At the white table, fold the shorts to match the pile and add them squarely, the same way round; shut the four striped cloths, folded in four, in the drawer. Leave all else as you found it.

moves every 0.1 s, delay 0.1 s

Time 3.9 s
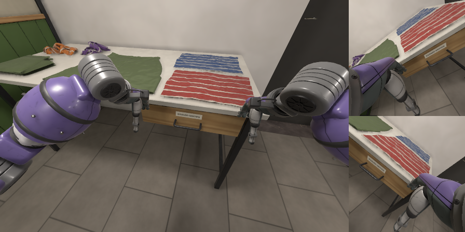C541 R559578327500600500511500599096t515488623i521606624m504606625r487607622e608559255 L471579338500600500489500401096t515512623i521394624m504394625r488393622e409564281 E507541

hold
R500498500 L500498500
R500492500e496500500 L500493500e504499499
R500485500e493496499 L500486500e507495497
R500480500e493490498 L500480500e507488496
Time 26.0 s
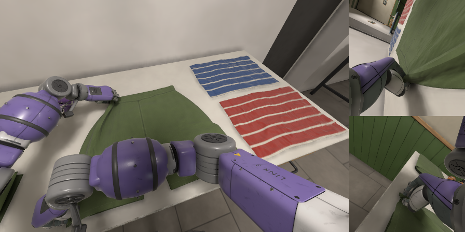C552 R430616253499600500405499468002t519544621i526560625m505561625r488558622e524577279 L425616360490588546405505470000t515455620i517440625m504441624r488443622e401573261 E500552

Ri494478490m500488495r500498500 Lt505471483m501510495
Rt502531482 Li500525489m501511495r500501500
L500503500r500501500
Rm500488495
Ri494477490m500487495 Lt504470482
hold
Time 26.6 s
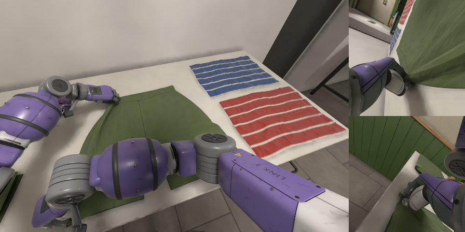C552 R430616253499600500405499468002t519544621i526560625m505561625r488556622e524577280 L425616361490588546405505470000t517455620i520440625m505441624r487445622e401573261 E500552

Rr500499500
Rt504531481i502475489 Lr500501500
Rr500499500
R501501501
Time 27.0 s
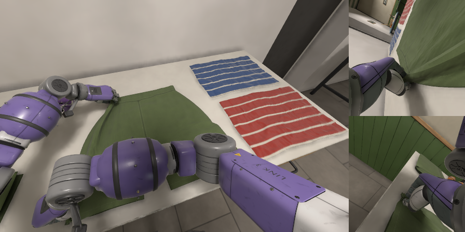C552 R430616253499600500405499468001t517544621i517561625m504559625r488556622e524577280 L425616361490588546405505470000t517454621i520440625m505441625r487445622e401573261 E500552

R502496501 L501499501
R503488502500500501500 L502494501
R505477502499500502500t503532481i501474489m500488494 L503488501
R507469502499500502500 L504482501
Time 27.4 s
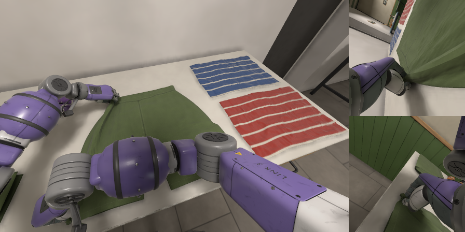C552 R431614253499600500405499468001t517544621i519561625m505559625r488555622e525577280 L425615361490588546405505470000t517454621i520440625m505441625r487445622e401573261 E500552

R508468502499500502500r500499499e505487513 L504481501m500511495
R509467503499500503500e508477520 L504481502
R513470505499500503500e513470524 L507482503i500526489
R516472506499500503500r500499500e517473521 L509484504
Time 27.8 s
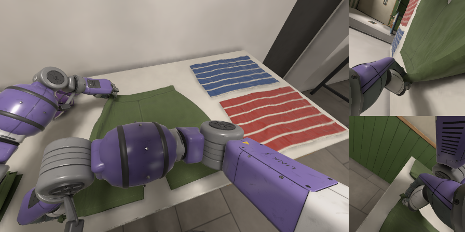C552 R434600254495600499405495468001t518544622i519561626m504559625r488554621e527570286 L427607361490588546405505470000t517454621i520440625m505441625r487445622e399571262 E500552

R519473506499500502500e518477517 L510485503
R519473506499500502500e519483513 L510484503t504469482r500501500
R521477507499500503500e522490509 L511486504m500512495
R524479508498500503500 L513487505
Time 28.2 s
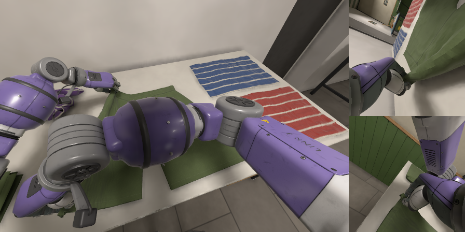C552 R441588257491600498406491469001t518544622i519561626m504559625r488554621e535560294 L431600362490588546405505470000t517455621i520440626m504441625r487446622e400569265 E500552

R526481508498500502500 L514489504t504469481i499527488r500501499
R527482508499500502500 L514489505
R527482509499500502500i500473488 L514490505t504468481r500501500
R527483510499500502500 L514489505m501513494r500501500
